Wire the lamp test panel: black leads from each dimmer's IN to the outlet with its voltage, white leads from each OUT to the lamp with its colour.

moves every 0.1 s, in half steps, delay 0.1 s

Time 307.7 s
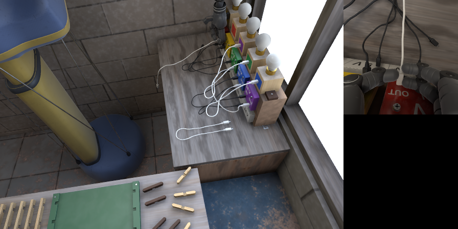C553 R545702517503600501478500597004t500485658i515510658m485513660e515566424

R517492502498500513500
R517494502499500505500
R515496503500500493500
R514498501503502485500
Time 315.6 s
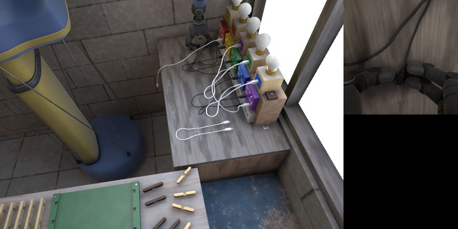C553 R519726536499600507400499499020t500478658i515520660m485520660e511572445

Rt500505500i500495500m500495500
R497500499
Rt500505500m500495500
Rt500503500i500496501m500495500
Rt500503500i500496501m500495500
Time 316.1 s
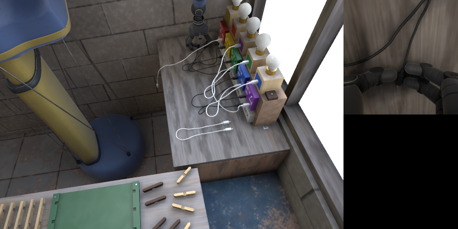C553 R519727536499600507400499499011t500482658i515516659m485516660e511572445

Rt500503500i500496501m500495500
Rt500498500i500496501m500500499
Ri500495500
Ri500495500
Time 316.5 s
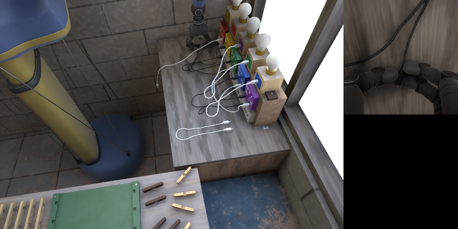C553 R519726536499600507400499499008t500482659i515513660m485513661e511572445

Ri500495500
Ri500495500
hold
Rt500508497i500496498m500495498
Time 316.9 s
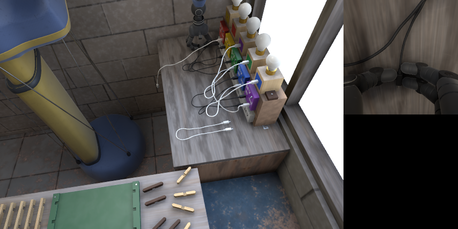C553 R519726536499600507400499499008t500481659i515508660m485514660e511572445

Rt500515493i500491495m500489495
Rt500520489i500487492m500485492
Rm500485492
Rt500518489i500486492
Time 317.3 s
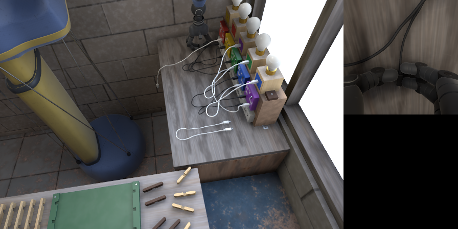C553 R519726536499600507400499499004t500484658i515508659m485513659e511572445

Rm500485492
R497498499
hold
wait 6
R497490502
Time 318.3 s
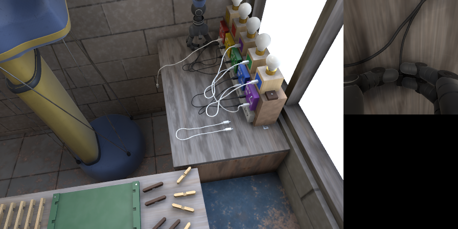C553 R519726536499600507400499499004t500484658i515508659m485513659e511572445

R497480502
R496460505499508498500t500517490m500486493
R491444505499520498500t500514492i500489494m500488495e506474494
R490436503498540497500t500513493m500489495e506474487
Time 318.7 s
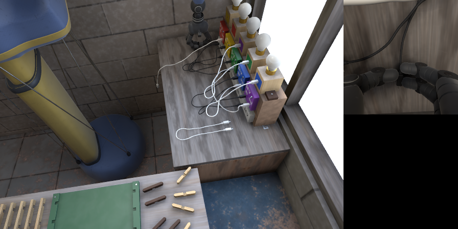C553 R519719537501600507400500506004t500484659i515508660m485513660e512568443

R493436500497556495500t500515491i500488494m500487494e505486488
R497440495494568494500t500517489i500486492m500485492e502494492
R499448491494574494500t500519488i500485491m500484491e501498497
R502454487493578495500e499502503
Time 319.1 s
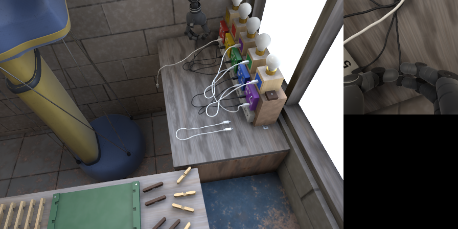C553 R518708536506600503411504545004t500484659i515508660m485513660e513565441

R504456484493578495500e499500510
R516464479491578496500e498502508
R527474480490576499500e496508514
R542490481491566501500
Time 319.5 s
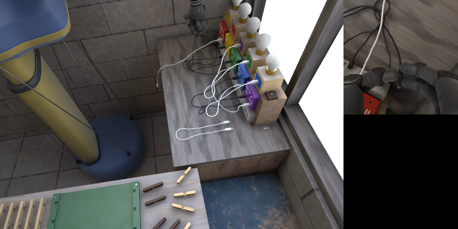C553 R521700531508599493450510586003t500484659i515508660m485513660e513565441

R556500484493554500500
R560506491495534499500
R555506499497518499500t500517489i500486492m500485492
R539504503t500514492i500489494m500488494
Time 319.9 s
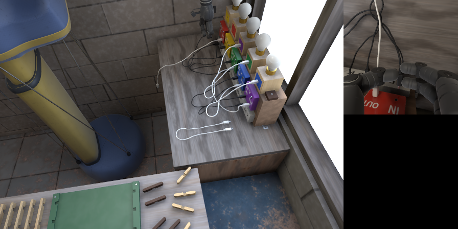C553 R535701528504599487483514598004t500484659i515508660m485513660e512568444

R520502502
R506500503
hold
hold
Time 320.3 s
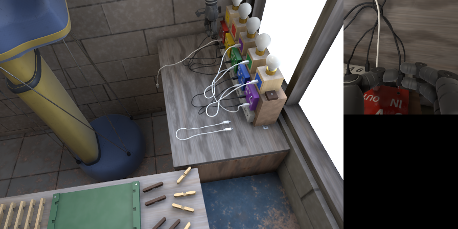C553 R538701529504599487483514598004t500484659i515508660m485513660e512569446

hold
R498496501
R504496502
R508496502
R508496502
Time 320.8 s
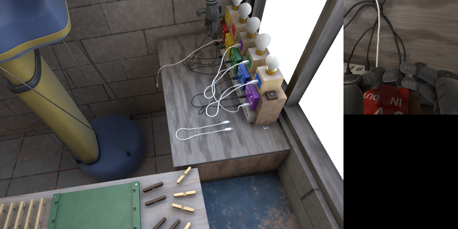C553 R539701529504599487483514598004t500484659i515508660m485513660e512569446

R508496502
R508496502
R508496502
R508498502
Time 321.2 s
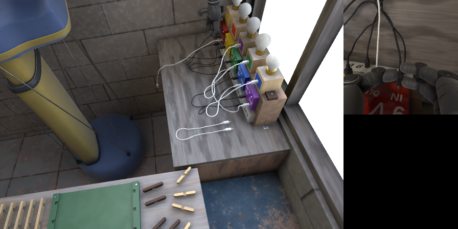C553 R541701529504599487483514598004t500484659i515508660m485513660e512569447

R510498501
R513496502t500516490i500487493m500487493
R515496503t500518488i500485491m500484491
R517496502t500519488
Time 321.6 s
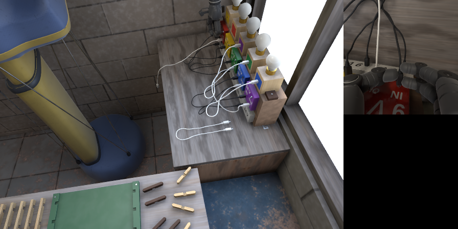C553 R543701529504599487483514598004t500484659i515508660m485513660e511569448

R517496502
R513494502
hold
hold
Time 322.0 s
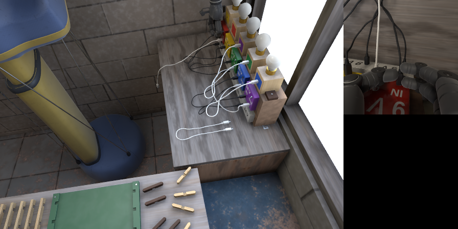C553 R544701530504599487483514598004t500484659i515508660m485512660e511569448

hold
hold
hold
R514494501500500507500e497490523
R517492502498500513500e494486534
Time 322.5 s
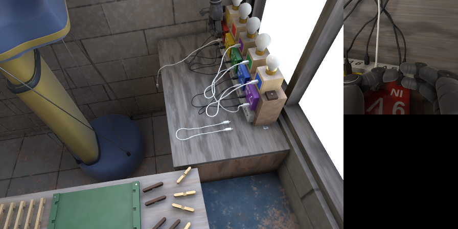C553 R544701530503599487483514598004t500484659i515508660m485512660e511568449

R515492503499500505500e496486525
R515494503500500493500e500484504
R514496501503500485500e504486495
R514498501503500482500e504492491
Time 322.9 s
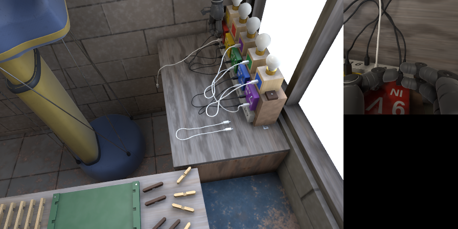C553 R544701530503599486483514598004t500484659i515508660m485512660e512565450

R514496501500500493500
R514496501499500505500
R515496503498500508500
hold
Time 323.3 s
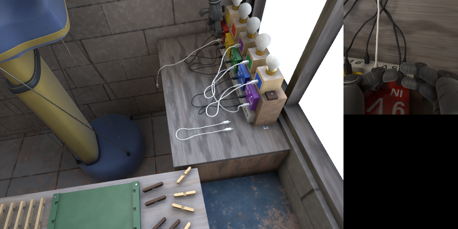C553 R544702530505599486483514598004t500484659i515508660m485512660e512565451

hold
R498498501
hold
hold
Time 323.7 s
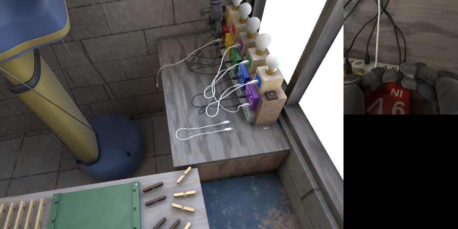C553 R543702529505599486483514598003t500484659i515508660m485512660e512565450

hold
R496496500
hold
hold
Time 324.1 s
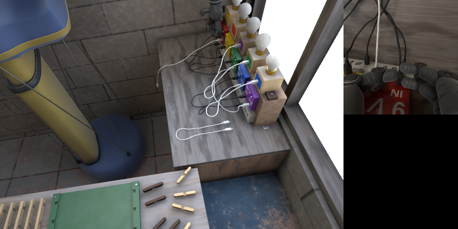C553 R543702529505599486483514598003t500484659i515508660m485512660e512565450

hold
Rt500519487i500485491m500484491
Rt500517489i500487492m500486492
Rt500508494i500497497m500495496
Rt500499498i500507499m500503499
Rt500496500i500510501m500506500
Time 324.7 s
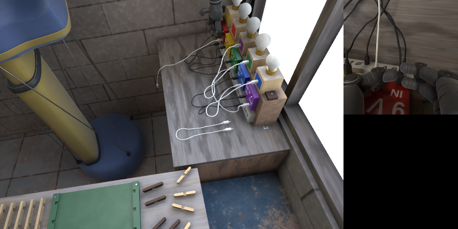C553 R543702529504599486483514598005t500484659i515509660m485513660e512565450

Rt500496500i500510501m500505500
Rt500497500i500506501m500504500
Rt500499500i500502500m500501500
hold
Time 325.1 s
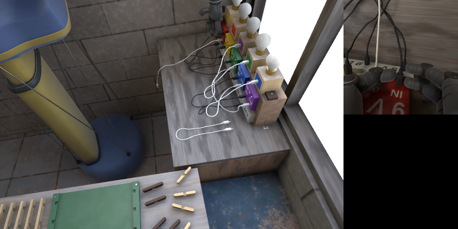C553 R543701529504599486483514597016t500480658i515519660m485519660e512565450

R501496502
R507496500
R503494501
R490492499
R483482498
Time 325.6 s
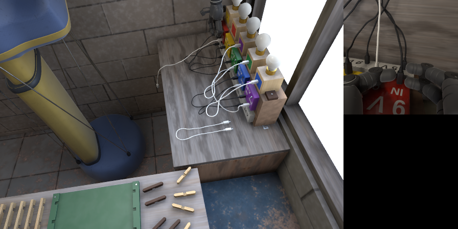C553 R544701530504599486483514597016t500480659i515518660m485518660e512565450

R480470498
R473448490
R464426477
R456416456501502502500e515448434
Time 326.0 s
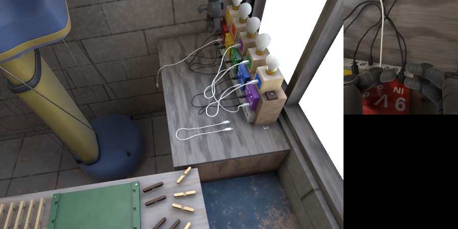C553 R539693528505599486483514598016t500480659i515518660m485518660e514558443

R453420435e514446416
R455430417501500502500e511434411
R456438403501500502500
R459444397e503442397
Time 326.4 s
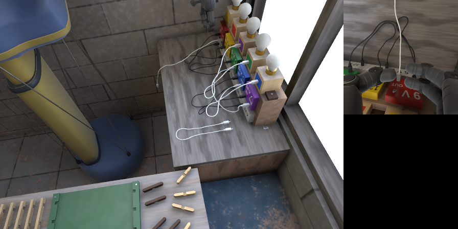C553 R531679515505599488483513598016t500480659i515518660m485518660e516548429

R461454391500500504500e497454391
R467454390502500503500
R472460387502500503500
R479466383
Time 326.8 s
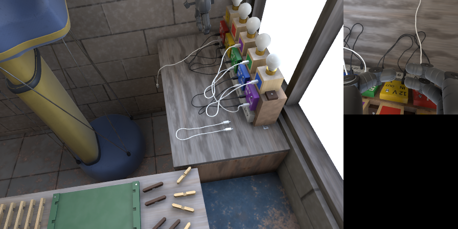C553 R522667490504599490483511598016t500480659i515518660m485518660e514536397

R485470382502500503500e470484376
R492476382e465486375
R499480381501500502500e459490376
R505482380501500502500
